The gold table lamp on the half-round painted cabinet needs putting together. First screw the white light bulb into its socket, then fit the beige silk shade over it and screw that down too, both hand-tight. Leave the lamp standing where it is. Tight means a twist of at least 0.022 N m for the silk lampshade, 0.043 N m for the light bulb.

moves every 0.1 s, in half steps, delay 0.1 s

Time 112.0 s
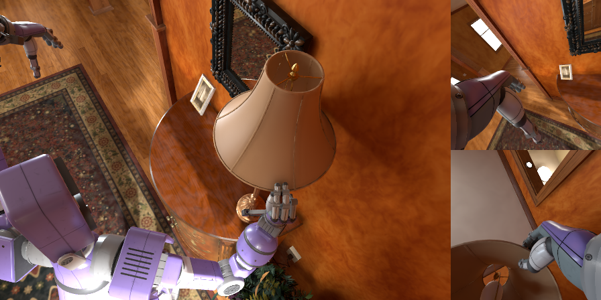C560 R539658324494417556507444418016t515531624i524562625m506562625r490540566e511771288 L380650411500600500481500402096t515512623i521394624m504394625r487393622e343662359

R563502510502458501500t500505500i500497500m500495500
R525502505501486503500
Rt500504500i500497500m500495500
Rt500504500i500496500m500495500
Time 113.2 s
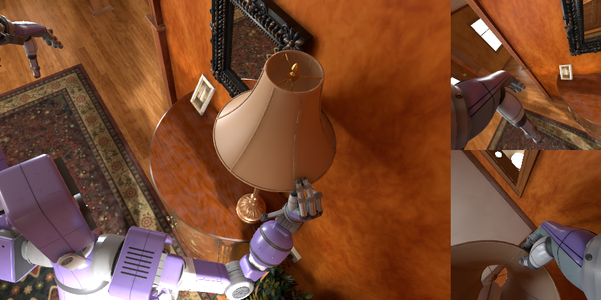C560 R549658325481417552528444422001t515536625i524553626m506551625r490540565e517763284 L380650411500600500481500402096t515512623i521394624m504394625r487393622e343662359

R494500499500504500500t500505499r500501498
R463500493500530500500
R426500488499556502500
R404500491499570502500
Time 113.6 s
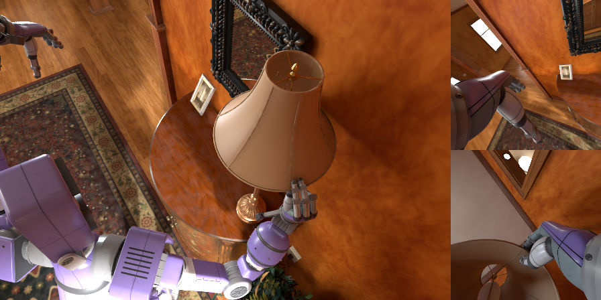C560 R544658324489417554517444419000t515537625i523554626m507551626r490541563e516765285 L380650411500600500481500402096t515512623i521394624m504394625r487393622e343662359

R400500503500572500500
R402500518499572497500
R409500531499572497500
R412500542500572500500
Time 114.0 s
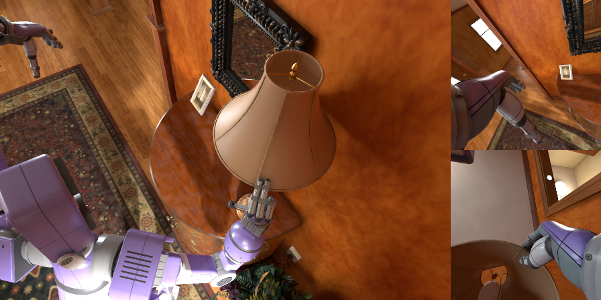C560 R525658326518417553474444422000t515537625i523554626m507551626r490541563e504777295 L380650411500600500481500402096t515512623i521394624m504394625r487393622e343662359

R419500553500570500500
R427500564498570499500
R436500572498570499500
R446500580498570499500
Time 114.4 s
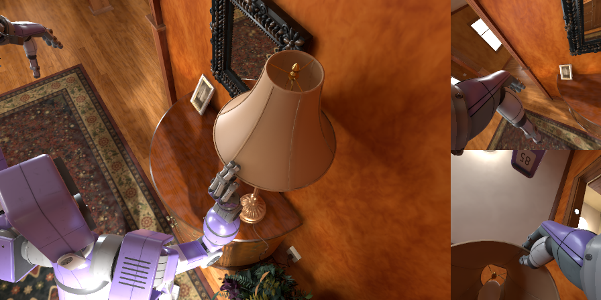C560 R509658336543417536438444445000t515537625i523554626m507551626r490541563e491781311 L380650411500600500481500402096t515512623i521394624m504394625r487393622e343662359

R453500591498574499500
R467500599497572498500
R479500601497572498500
R493500602498572499500
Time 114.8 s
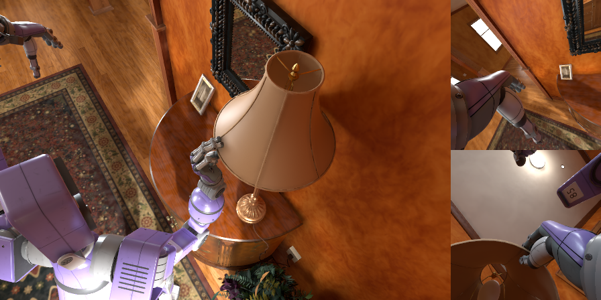C560 R501658353556418510419443484000t515537625i523554626m507551626r490541563e479780326 L380650411500600500481500402096t515512623i521394624m504394625r487393622e343662359

R504500603498572499500
R516500601497572498500
R526500593497566498500t501503499i500499500
R521500560498542499500t500501500m500499500
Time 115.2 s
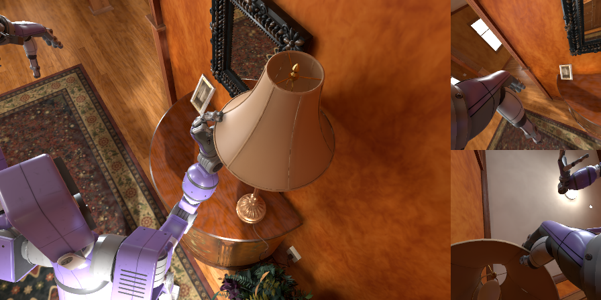C560 R502658372553417481422444527000t515537625i523553625m507551625r490541563e468774339 L380650411500600500481500402096t515512623i521394624m504394625r487393622e343662359

R508500523t500499500i500501500m500501500
Ri500502500m500502500
Rt500499500i500503500m500503500
Rt500498500i500503500m500503500
